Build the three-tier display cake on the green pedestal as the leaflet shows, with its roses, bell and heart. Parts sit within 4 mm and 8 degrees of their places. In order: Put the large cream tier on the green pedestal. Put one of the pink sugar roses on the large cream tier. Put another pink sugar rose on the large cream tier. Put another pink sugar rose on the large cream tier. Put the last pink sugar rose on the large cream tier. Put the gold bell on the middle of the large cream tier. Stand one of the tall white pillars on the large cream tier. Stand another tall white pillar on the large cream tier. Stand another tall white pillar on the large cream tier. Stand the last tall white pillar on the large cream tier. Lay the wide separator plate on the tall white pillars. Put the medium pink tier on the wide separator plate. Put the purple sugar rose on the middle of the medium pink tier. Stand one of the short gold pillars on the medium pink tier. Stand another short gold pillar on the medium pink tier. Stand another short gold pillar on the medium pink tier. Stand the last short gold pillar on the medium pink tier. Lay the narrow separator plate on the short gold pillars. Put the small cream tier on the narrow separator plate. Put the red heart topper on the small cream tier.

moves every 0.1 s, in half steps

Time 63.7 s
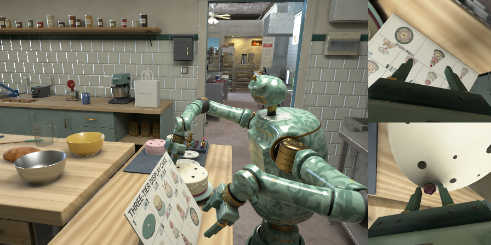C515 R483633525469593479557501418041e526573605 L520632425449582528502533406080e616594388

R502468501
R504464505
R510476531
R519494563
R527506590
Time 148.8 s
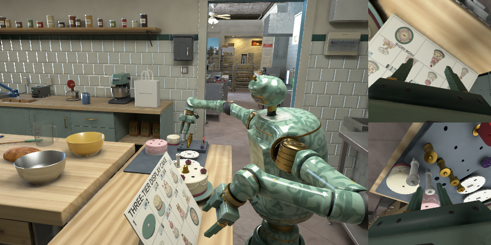C515 R498638680476593471577500436025e575587660 L520632425449582528502533406080e616595388

hold
hold
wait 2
R501488498
R501478498
R502466501
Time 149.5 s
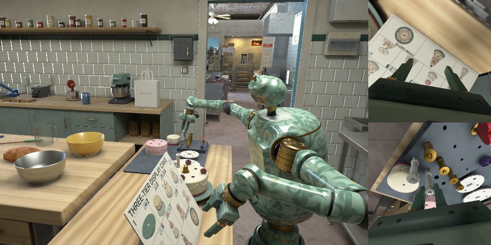C515 R498636680476593471577500436022e575587660 L520632425449582528502533406080e616595388

R501458498
R501444488
R501434474
R504430454
R506432430
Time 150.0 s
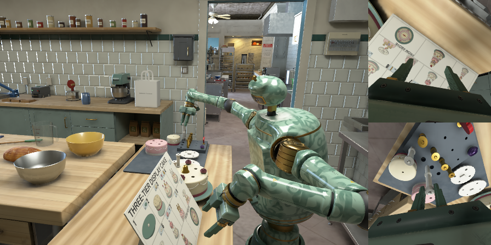C515 R499621675476593472577500436022e577583660 L520632425449582528502533406080e616595388

R508448410
R509468398
R508482393e522500503
R507488390e513498502
R509490391e507496497
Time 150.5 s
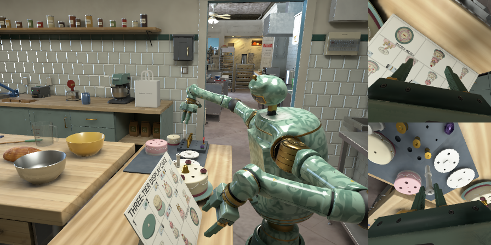C515 R500612648475593472576501436022e584583662 L520632425449582528502533406080e616594388

R509490391
R509490388
R509490388
R510490389
R510490389
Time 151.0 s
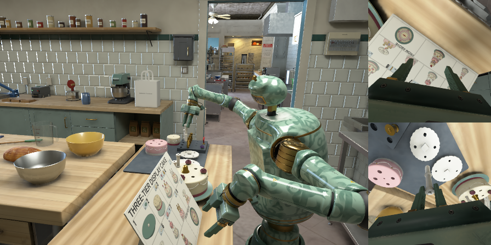C515 R503609619475593472576501436022e581581661 L520632425449582528502533406080e616594388

R509490391
R507490390e461466482
R509490388e459460478
R510490389e452458471
R509490391e450454464
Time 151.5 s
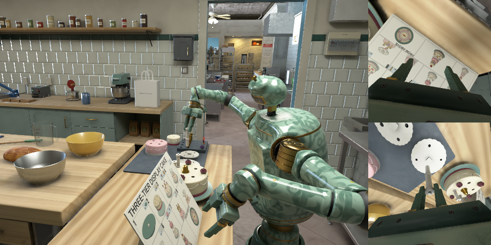C515 R505607590475593472576501435022e570571655 L520632425449582528502533406080e616595388

R507490390
R509490388497500500500
R510490389
R509490391
R509490391498500499500
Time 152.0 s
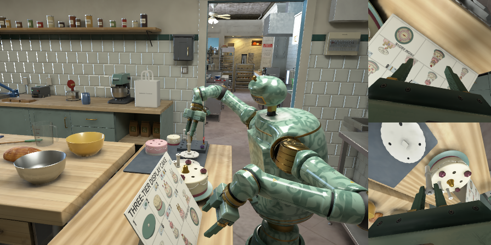C515 R507604560475593472576501435022e555559641 L520632425449582528502533406080e616595388

R509490388
R509488388e455454411
R509488388497500500500e463456410
R509490391
R509492391
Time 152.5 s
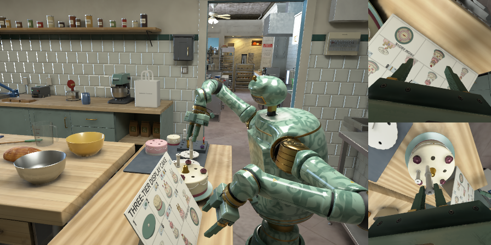C515 R510602531475593472576501435022e543547617 L520632425449582528502533406080e616595388

R507498394
R506514409
R507530429
R505534459
R503530482
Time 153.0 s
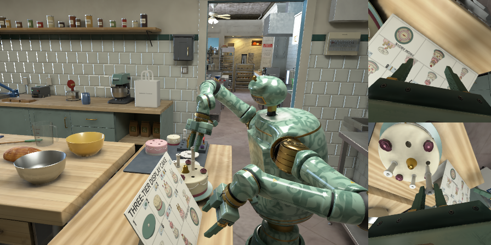C515 R511607510475592471576501435022e537545598 L520632425449582528502533406080e616595388

R502522494
R501514498
hold
hold
hold
R500500500
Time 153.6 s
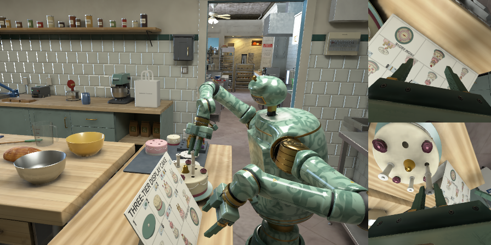C515 R511610509475592471576500435022e536547597 L520632425449582528502533406080e616595388

hold
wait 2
R502502501
R502506501502500501500
R502510501
R503512500502500501500
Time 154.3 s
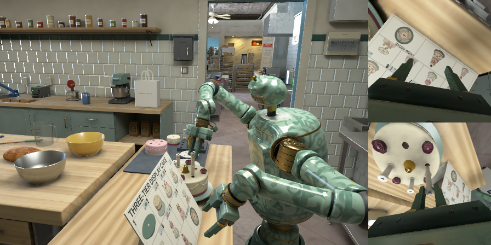C515 R511612509474592472576501435022e536547597 L520632425449582528502533406080e616595388

R504514501
R502512501
R502510501
R502508501
R500506500
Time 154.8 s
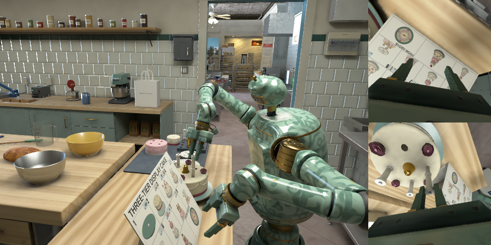C515 R512615509474592472576501435022e535548596 L520632425449582528502533406080e616595388

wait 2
R502498501
R502500501
R502508501
R500516500
R500524500
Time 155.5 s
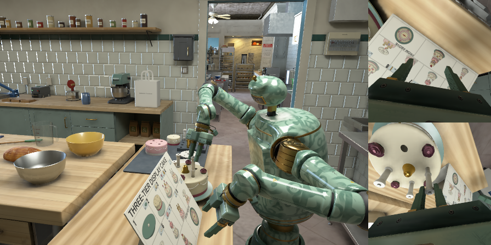C515 R512617509474592472576501435022e535549596 L520632425449582528502533406080e616595388

R502530501
R502526501
R500518500
R500512500
R500508500500500500514
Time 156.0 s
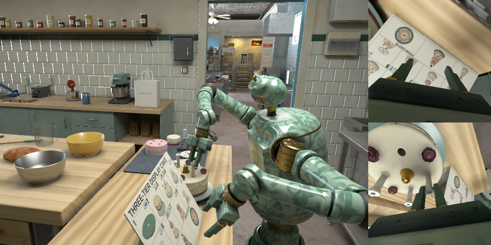C515 R512623509474592472576501435022e533552595 L520632425449582528502533406080e616595388

hold
hold
R502500501
hold
hold
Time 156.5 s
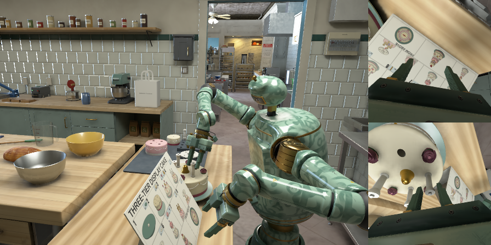C515 R512624509474592472576501435036e533552595 L520632425449582528502533406080e616595388

hold
R500490500
R502482501
R502472501
R502466504
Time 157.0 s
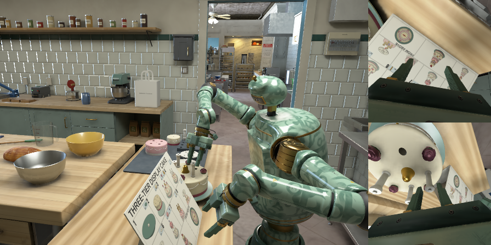C515 R512621509474592472576501435036e533551596 L520632425449582528502533406080e616595388

R501464523
R498466548500502500500e522482545
R496480578500504500500
R495496597500504500500
R495506607500504500500
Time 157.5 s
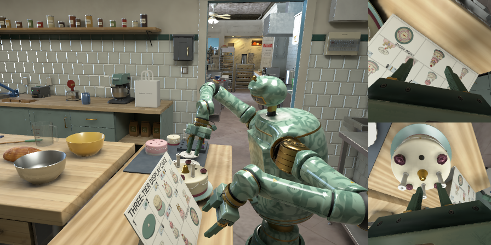C515 R511614525474592472575501434036e539549611 L520632425449582528502533406080e616595388

R494510609500504500500
R495510607501504498500
R497510608503504500500
R495510610503504500500
R494510609501506498500
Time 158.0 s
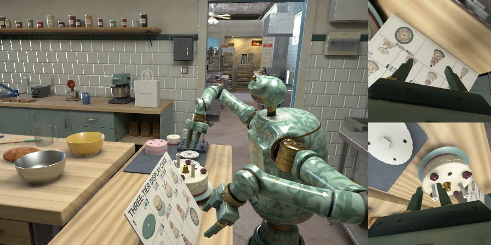C515 R509616554472592473572501431036e551558637 L520632425449582528502533406080e616595388

R495512607
R495512607502504501500e566544566
R494510609502506501500e569544559
R494510609e567546550
R494512609501504498500
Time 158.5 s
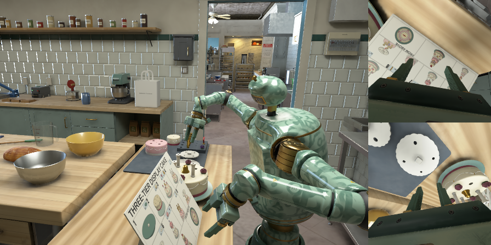C515 R507619583471592474569501428036e569571655 L520632425449582528502533406080e616595388

R494510609501504498500
R494510609501506498500
R493510610503506500500
R494510609503504500500
R494510609503504500500
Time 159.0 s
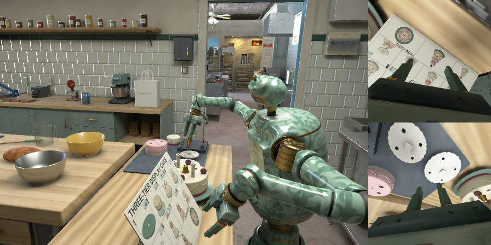C515 R505621612471592475567501425036e584583662 L520632425449582528502533406080e616595388

R494510609501506498500
R493510610500506500500
R493510610502506501500
R493510610503504500503
R494510609503504500500
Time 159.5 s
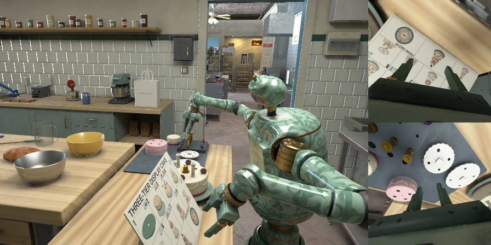C515 R503624642471592476564500423037e591589663 L520632425449582528502533406080e616595388

R494510609503506500500
R494510609503506500500
R493510610502506501500
R493510610
R494508609503504500500e463476493 Le502500501
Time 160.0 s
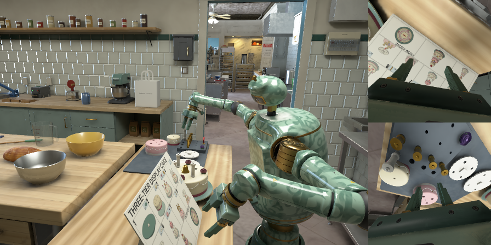C515 R501627671470592477561500421039e588588663 L520632425449582528502533406080e616595388

R495508597503506500500e457474489 Le502500501
R495504583
R497504562503504500500
R495502541
R499502526
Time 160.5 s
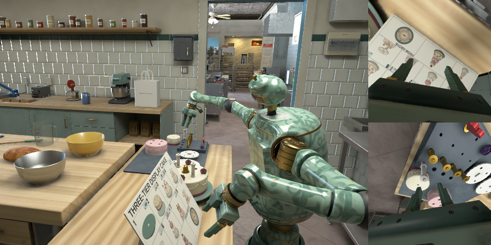C515 R500628690470593478558500419039e576583660 L520632426449582528502533406080e616595388

R498500516
R500498507502502501500
hold
hold
hold
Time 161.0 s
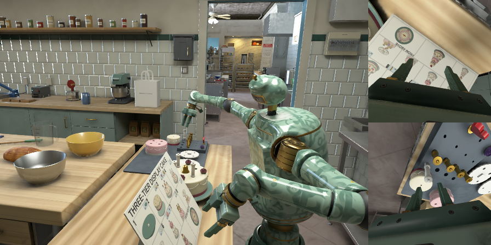C515 R500628692469593479558501418039e575583659 L520632425449582528502533406080e616595388

hold
R502516501
R502530504
R502534504
R502530501
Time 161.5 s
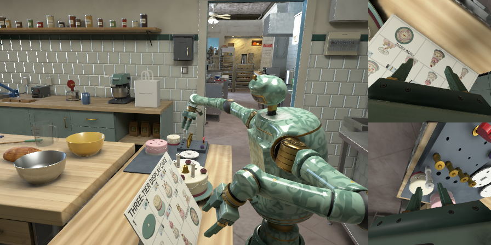C515 R500634692469593479558501418039e575585660 L520632426449582528502533406080e616595388

R501522498
R501516498
R502512501
R502508501
hold
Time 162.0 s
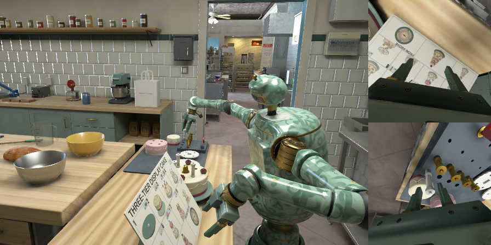C515 R500638692469593479558501418039e575586660 L520632425449582528502533406080e616595388

R500500500
R500500500500502500461
hold
hold
hold
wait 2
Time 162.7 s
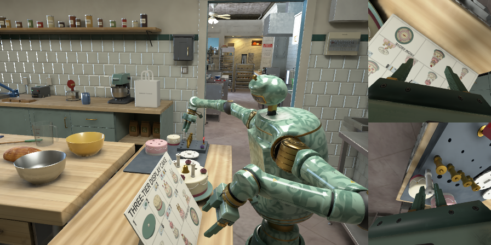C515 R500638692469593479557501418022e576586660 L520632425449582528502533406080e616595388

R502488501
R502478501
R501466498
R500460493
R495468469
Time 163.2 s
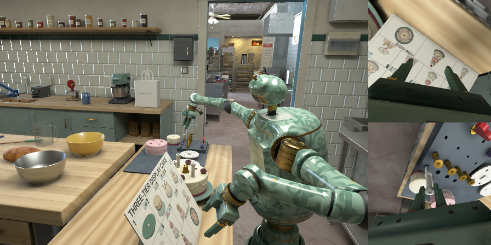C515 R500631691469593479557501418022e576585660 L520632425449582528502533406080e616595388

R491478440
R489482416
R485480401497498500500
R484478395
R485478394
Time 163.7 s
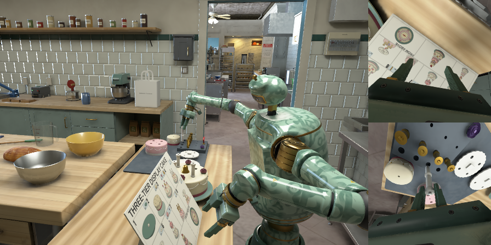C515 R496626667469593479557501418022e584586662 L520632425449582528502533406080e616595388

R485476394
R485476394
R487476395
R490478394
R493478392
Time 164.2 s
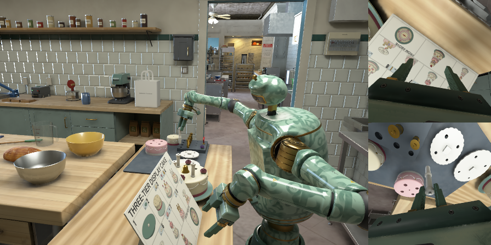C515 R493620638468593479557501418022e582584662 L520632425449582528502533406080e616595388

R498480393
R502480394
R508478393
R512478393e476456483
R517478394e474450481 Le499494502
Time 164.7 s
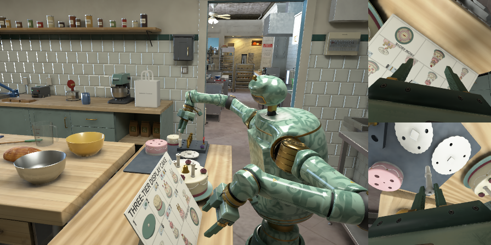C515 R495614610468593480557501418022e575578659 L520632425449582528502533406080e616595388

R520478396e471458479
R523480399
R526480398
R527480397
R528480395
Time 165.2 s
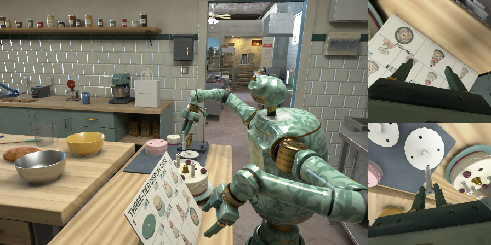C515 R501609582468593480557501418022e566566652 L520632425449582528502533406080e616594388

R527480397
R527480397e459442444
R527480397
R527480397
R527480397
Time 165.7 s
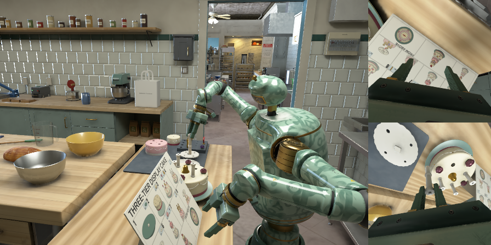C515 R509605554468593480557502418022e554551635 L520632425449582528502533406080e616593388

R526482398497500500500
R525488400
R523504413
R517520431
R509528460
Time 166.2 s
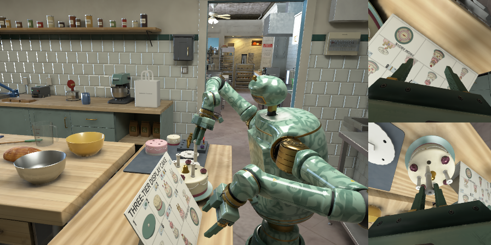C515 R515606531468592479557501418022e547542615 L520632425449582528502533406080e616593388

R504528483
R502522497500500500500
R501512498
R501504498
hold
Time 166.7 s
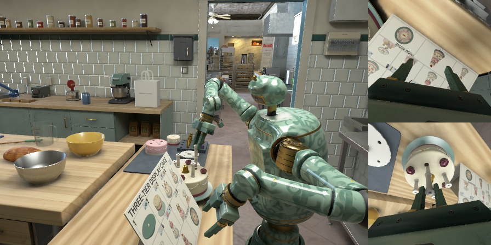C515 R515610530468592479557501418022e544543613 L520632425449582528502533406080e616593388

R500500500
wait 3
R500502503
R500508503
R500512503501500498500
R502512501
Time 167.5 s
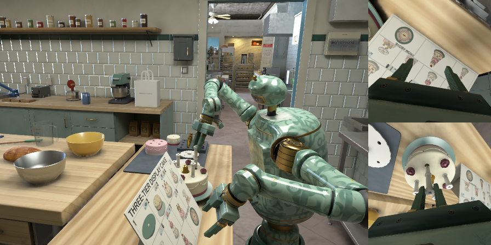C515 R515612531468593479557501418022e544544613 L520632425449582528502533406080e616593388

R500512500503500500500
R500512500
R500510500
R502508501
R502506501
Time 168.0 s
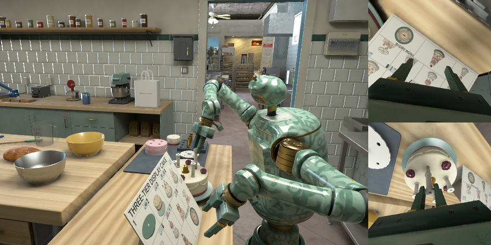C515 R515615530468593480557502418022e542545611 L520632425449582528502533406080e616593388

hold
hold
hold
R500506500
R500516500
R502526501
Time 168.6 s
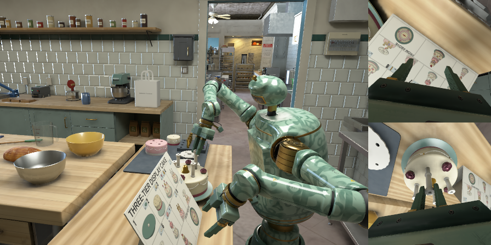C515 R515617530468593480557502418022e542546611 L520632425449582528502533406080e616593388

R502530501
R500526500
R500518500
R502512501e500500497
R502508501500500500514
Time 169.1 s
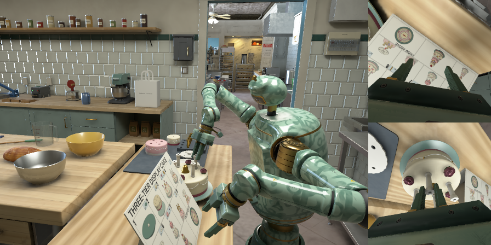C515 R515623531468593480557502418022e540548610 L520632425449582528502533406080e616594388

R500504500
hold
hold
hold
hold
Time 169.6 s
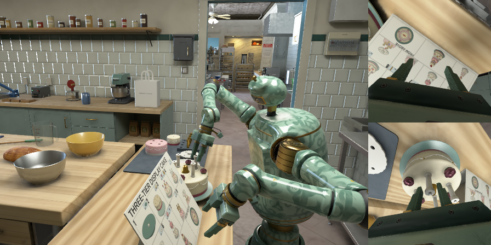C515 R515624531469593480557502418036e539548610 L520632425449582528502533406080e616594388

hold
R502490501
R502482501
R500472500
R502466501
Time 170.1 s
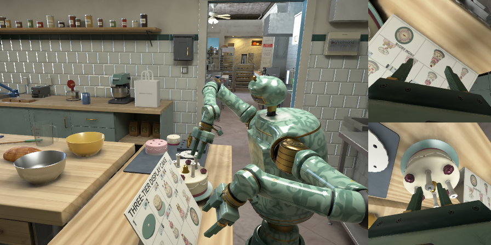C515 R515620531469593480557502418036e541546611 L520632425449582528502533406080e616594388

R499456512499496502500
R494456525495490504500
R488484548491480506500
R482518566490470507503
R481540575488468506500
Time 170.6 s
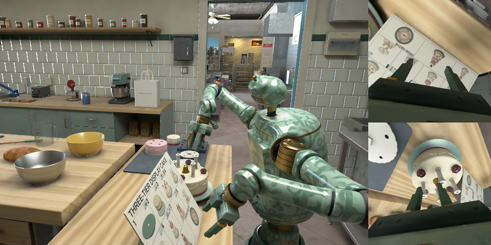C515 R512616542469590468571499429039e545553627 L520632425449582528502533406080e616594388

R484548574488468506500
R484552574490468507500
R484552574489468509500
R484552574489468509500
R483552576490468507500
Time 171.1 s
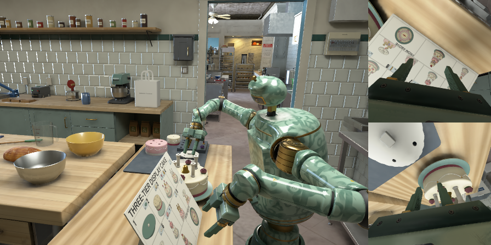C515 R507630562476583450589498454039e558578650 L520632425449582528502533406080e616594388

R484550574490468507503
R485548573489468509500
R487544567490470507500
R488536555493476507500
R492526539494484505500
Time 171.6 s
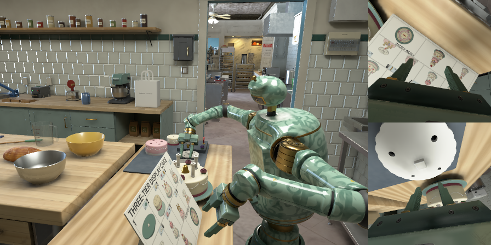C515 R503642580486577437598500478042e569590658 L520632425449582528502533406080e616594388

R494516525498488503500
R498510516499492502500
R499506509
hold
hold
hold
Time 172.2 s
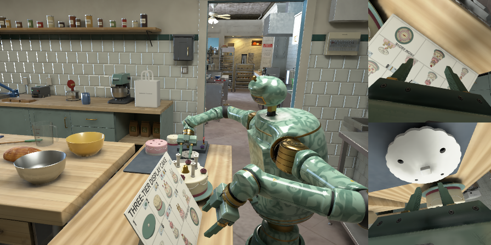C515 R502644583489576436599500483042e570592658 L520632425449582528502533406080e616594388

hold
hold
R501514508500498500500
R504526515501498498500
R503532512e500502500
R501530506
